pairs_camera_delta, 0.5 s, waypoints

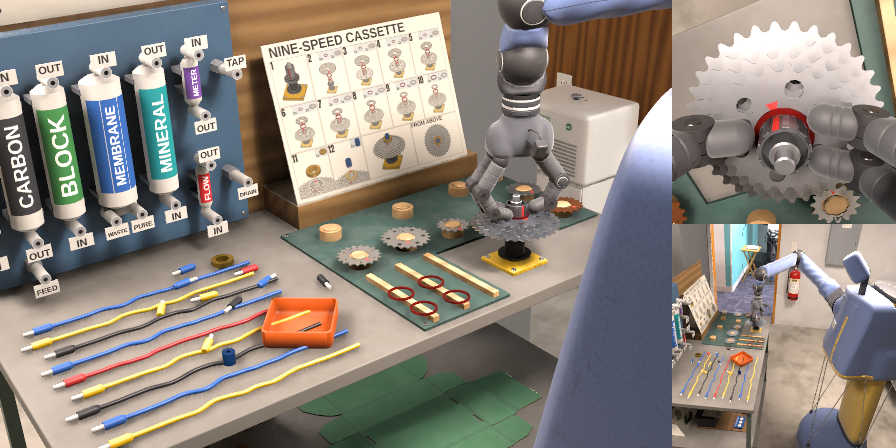R 303 -16 1488, 5 91 41, -98 12 -14, 34, tips 0 -31 159, 15 24 160, -15 28 160. Camera 1521, -5 -91 -41

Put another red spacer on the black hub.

position x=+0 y=+0 z=+0 grip=+12 thumb thumb_x=+0 thumb_y=-5 thumb_z=+2 index index_x=+0 index_y=+8 index_z=+0 middle middle_x=+0 middle_y=+4 middle_z=+0
